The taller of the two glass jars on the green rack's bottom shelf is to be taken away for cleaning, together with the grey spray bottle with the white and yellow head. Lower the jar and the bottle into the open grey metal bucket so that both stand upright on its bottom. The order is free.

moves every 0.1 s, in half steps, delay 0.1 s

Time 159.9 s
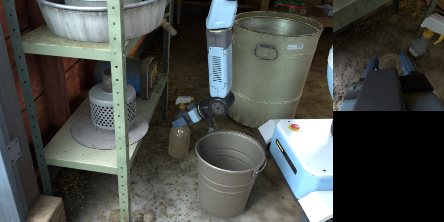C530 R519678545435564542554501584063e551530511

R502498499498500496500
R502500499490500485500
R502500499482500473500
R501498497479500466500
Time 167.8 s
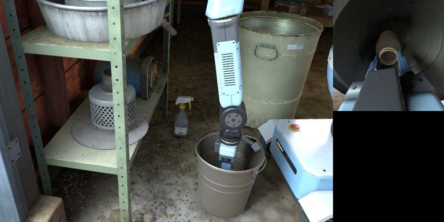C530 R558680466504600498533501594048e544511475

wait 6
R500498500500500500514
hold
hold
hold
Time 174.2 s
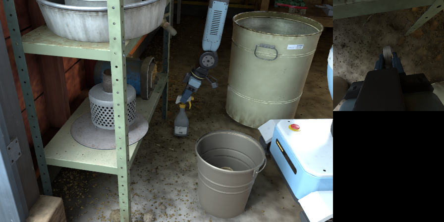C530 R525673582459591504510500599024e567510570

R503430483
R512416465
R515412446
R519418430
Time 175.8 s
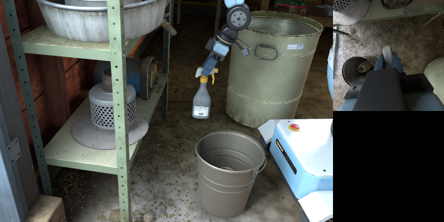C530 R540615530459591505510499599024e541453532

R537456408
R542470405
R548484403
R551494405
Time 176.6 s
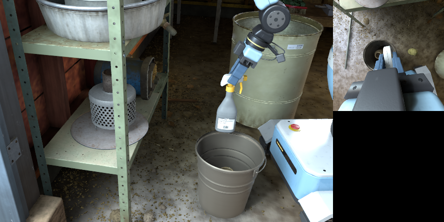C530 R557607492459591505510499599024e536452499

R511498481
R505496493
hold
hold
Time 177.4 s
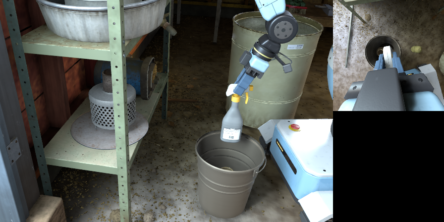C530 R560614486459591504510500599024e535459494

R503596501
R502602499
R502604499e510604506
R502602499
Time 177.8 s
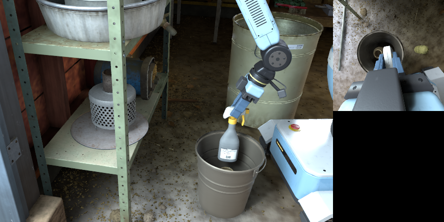C530 R560636486459591504510500599024e535480493

R502602499
R502598499
R503584501
R502568499
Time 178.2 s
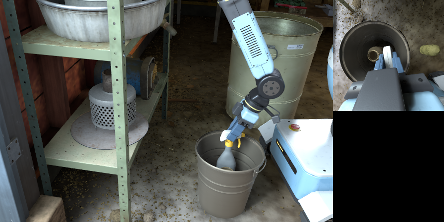C530 R560658486459591504510500599024e539501493

R502554499
R502544499
R503530501
R503516501
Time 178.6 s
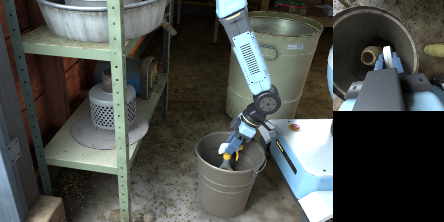C530 R561671486459591504510500599024e543514493

R500504500
hold
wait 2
R500500500500500500520
hold
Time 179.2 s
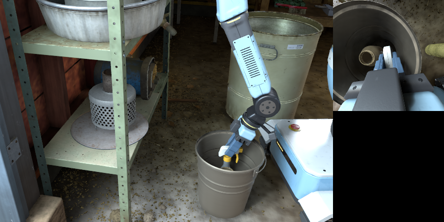C530 R561673486459591504510500599024e544516492

hold
hold
hold
hold
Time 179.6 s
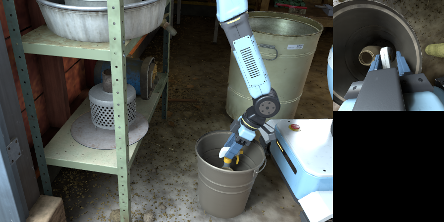C530 R561673486460591504510500599044e544516492

R500488500
R500472500
R500456500
R500446500
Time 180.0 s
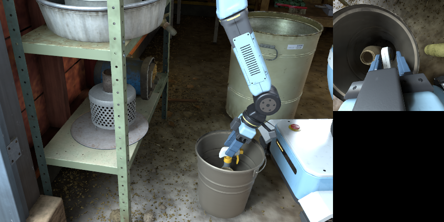C530 R561669486460591504510500599044e543514492

R500434500
R498418501
R498410501e479424512
R500412500e482424513
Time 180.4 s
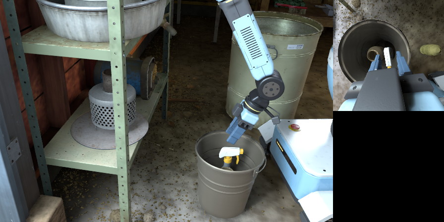C530 R561655486459591504510500599044e539502492

R500426500e487436506
R500446500e491454500
R500468500e496472500
Re498490501
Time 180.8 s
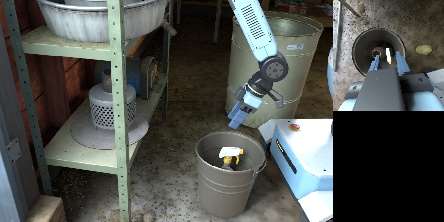C530 R561641486460591504510500599044e536489494

R500494500
hold
hold
hold
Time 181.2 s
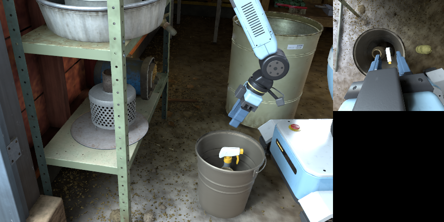C530 R561640486460591504510500599044e536487494

hold
R500498500
hold
hold
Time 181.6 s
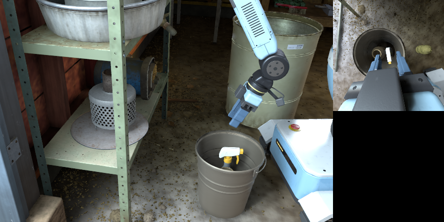C530 R561640486460591504510500599044e536487494

done
